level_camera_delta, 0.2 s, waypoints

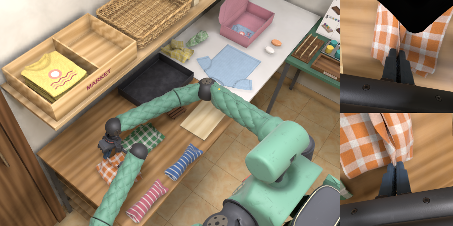R -268 1595 927, -25 94 -23, -70 -34 -63, 4. L -171 1587 835, -37 93 1, 70 28 66, 3. Base. Camera 2474, 3 80 61, 100 -4 0

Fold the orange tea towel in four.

R511510511494500506496 L512512512492500508501 B500500500
